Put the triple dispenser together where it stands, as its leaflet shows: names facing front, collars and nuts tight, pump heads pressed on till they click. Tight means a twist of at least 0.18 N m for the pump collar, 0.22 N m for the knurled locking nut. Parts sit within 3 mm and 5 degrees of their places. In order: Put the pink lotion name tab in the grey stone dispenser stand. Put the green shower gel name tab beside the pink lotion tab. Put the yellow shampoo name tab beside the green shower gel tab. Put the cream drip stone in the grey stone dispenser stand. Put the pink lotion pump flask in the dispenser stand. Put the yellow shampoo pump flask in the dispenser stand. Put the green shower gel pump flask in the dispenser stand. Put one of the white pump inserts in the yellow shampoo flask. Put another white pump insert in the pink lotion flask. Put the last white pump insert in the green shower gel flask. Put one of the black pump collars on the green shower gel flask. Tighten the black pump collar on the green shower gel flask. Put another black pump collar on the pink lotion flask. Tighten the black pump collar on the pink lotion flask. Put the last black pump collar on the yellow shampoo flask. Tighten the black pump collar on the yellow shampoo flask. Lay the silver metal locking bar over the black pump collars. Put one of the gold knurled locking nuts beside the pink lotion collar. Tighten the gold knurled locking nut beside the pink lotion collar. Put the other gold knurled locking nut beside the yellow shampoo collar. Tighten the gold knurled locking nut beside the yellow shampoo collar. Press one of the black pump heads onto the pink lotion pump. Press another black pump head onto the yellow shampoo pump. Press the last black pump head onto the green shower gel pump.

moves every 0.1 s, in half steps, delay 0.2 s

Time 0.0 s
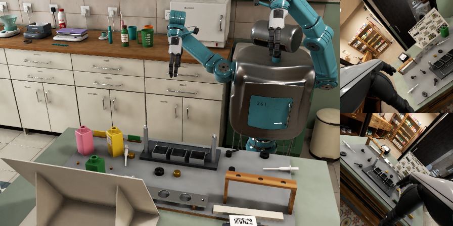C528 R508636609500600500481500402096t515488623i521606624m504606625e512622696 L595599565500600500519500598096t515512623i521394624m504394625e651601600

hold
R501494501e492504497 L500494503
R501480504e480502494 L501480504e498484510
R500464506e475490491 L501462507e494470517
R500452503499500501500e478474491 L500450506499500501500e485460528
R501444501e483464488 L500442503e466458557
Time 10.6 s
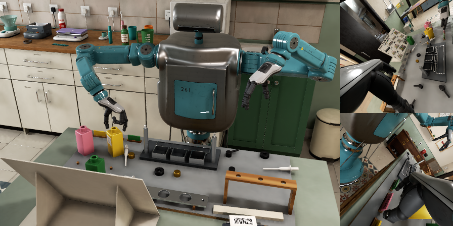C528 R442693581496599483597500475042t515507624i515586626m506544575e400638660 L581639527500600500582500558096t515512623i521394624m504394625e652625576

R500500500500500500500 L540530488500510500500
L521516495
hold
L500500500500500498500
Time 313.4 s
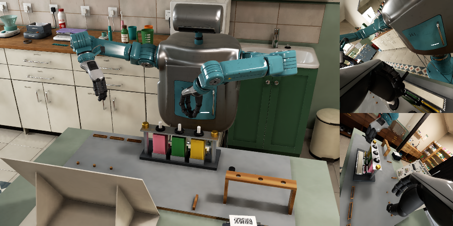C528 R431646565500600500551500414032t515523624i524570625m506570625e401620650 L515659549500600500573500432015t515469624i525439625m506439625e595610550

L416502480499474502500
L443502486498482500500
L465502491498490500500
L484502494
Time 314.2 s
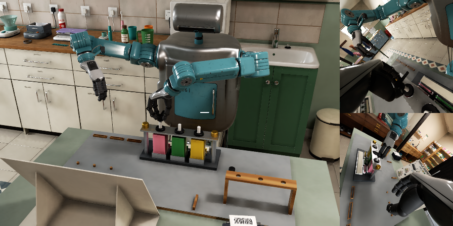C528 R431646565500600500551500414032t515523624i524570625m506570625e401620650 L491659544500600500587500451015t515469624i525439625m506439625e578611551

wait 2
L500506500500496498500
L500514500501494498500
L500514500
L500512500501500498500
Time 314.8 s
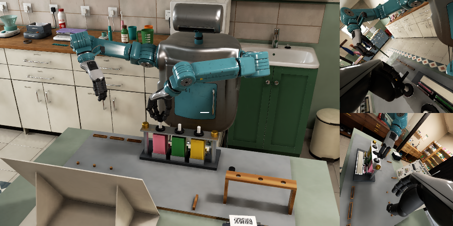C528 R431646565500600500551500414032t515523624i524570625m506570625e401620650 L491661544501600500588499453015t515469624i525439625m506439625e578611551

hold
L500504500500500500500
Li497515494m500512495
hold
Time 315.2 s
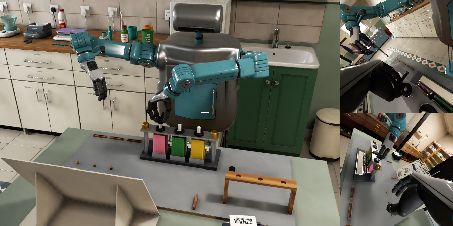C528 R431646565500600500551500414032t515523624i524570625m506570625e401620650 L491662544502600501588499453015t515469624i525439625m506439625e578612551

L500502500
L500506500
L500512500
L500518500
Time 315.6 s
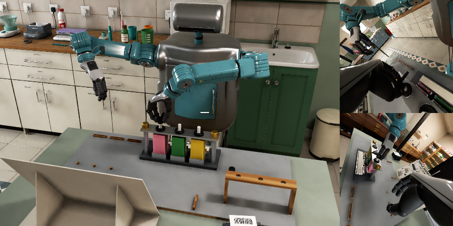C528 R431646565500600500551500414032t515523624i524570625m506570625e401620650 L491662544501600501588499453015t515469624i525439625m506438625e578612551

L502522500
L502524500
L501526498
L501524498
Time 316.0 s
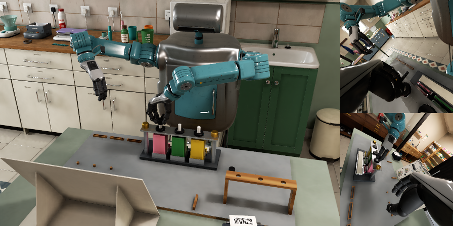C528 R431646565500600500551500414032t515523624i524570625m506570625e401620650 L491664544501600501588500453014t515469624i525440625m506439625e578613550

hold
L502510500
L501504498t504473489i496514495m500512496
L501502498
hold
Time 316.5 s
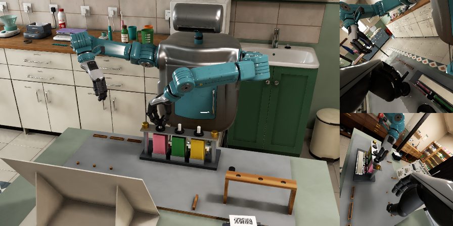C528 R431646565500600500551500414032t515523624i524570625m506570625e401620650 L491665544501600501588499453015t515469624i524440625m506439625e578614550

hold
L500504500
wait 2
L502506500t502486496i499508498m499507498
Lt500499500i500501500m500501500
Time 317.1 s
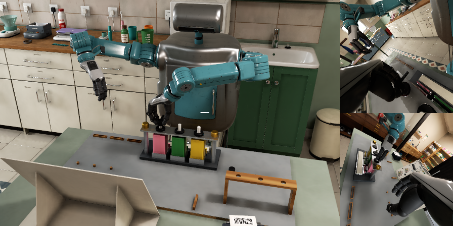C528 R431646565500600500551500414032t515523624i524570625m506570625e401620650 L491665544501600501588499453016t515469624i523438625m506438626e578614550

Lt500501500i500499500m500499500
Lt500501500i500498500m500498500
L500500498t500501500i500498500m500498500
L500488500t500502500i499498500m500497500
L500472500t501509500i499491500m500491500
L502458500500498500500t501509500i500491499m500491499
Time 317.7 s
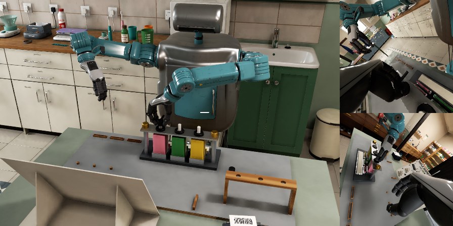C528 R431646565500600500551500414032t515523624i524570625m506570625e401620650 L491665544502600501588499453021t514471624i524436626m507435626e578614550

L511454495500494500500m500494499
L526456487500488500500t500502500i501498500m500498500
L554466476500478500500e559468504
L580480465500468500500e588466506
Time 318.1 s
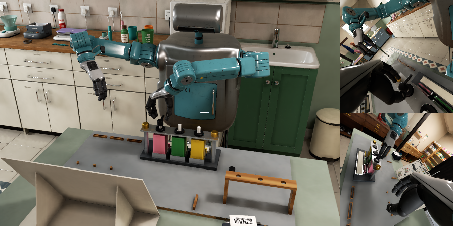C528 R431646565500600500551500414032t515523624i524570625m506570625e401620650 L493656543502600501590499456038t515479624i523427625m507427625e581609551

L601490458500458500500
L612498453500452500500
L617500449500450500500e614486526
L617500449500450500500e604486535
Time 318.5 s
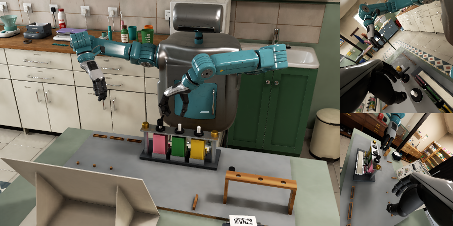C528 R431646565500600500551500414032t515523624i524570625m506570625e401620650 L511652535501600501598499481038t515479624i524427625m507426625e604604554

L615500450500452500500e595490540
L615502450500452498500
L611510451500450498500
L605524452500450498500
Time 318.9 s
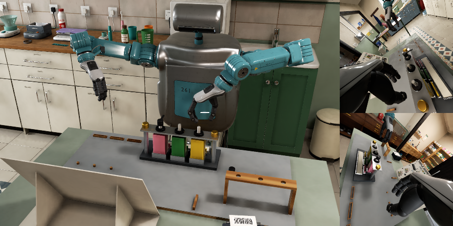C528 R431646565500600500551500414032t515523624i524570625m506570625e401620650 L536652525500600501598500518038t515479624i524427625m507426625e625602562

L594546457500450498500
L587568461500450498500e555546521
L580582465498452499500e553566515
L578594466498452499500e545562515
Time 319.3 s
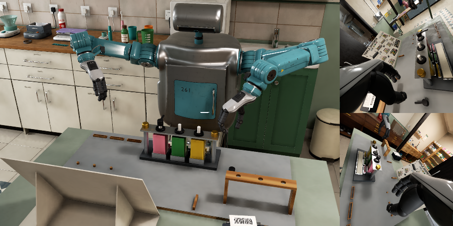C528 R431646565500600500551500414032t515523624i524570625m506570625e401620650 L558660515500600501585499553038t515479624i524427625m507426625e639608569

L576596468498450499500e535556514
L575594469500450500500
L567586471500456500500
L559574472498462499500e512540507
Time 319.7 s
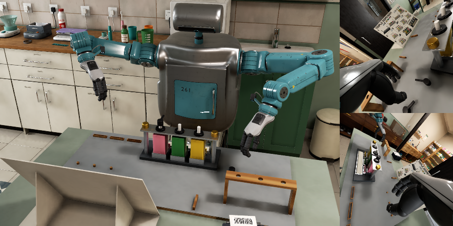C528 R431646565500600500551500414032t515523624i524570625m506570625e401620650 L575680508500600500560499580038t515479624i524427625m507426625e647621572

L543554481498472499500
L526532489500482500500
L511514495500492500500
hold
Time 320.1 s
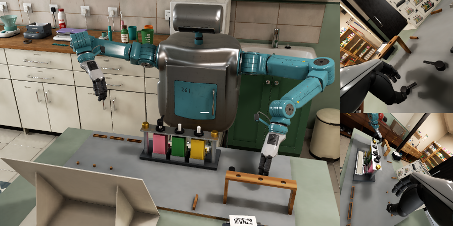C528 R431646565500600500551500414032t515523624i524570625m506570625e401620650 L587694503500600500538500592038t515479624i524427625m507426625e649627572

hold
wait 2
L498506500
L498514500
L498524500
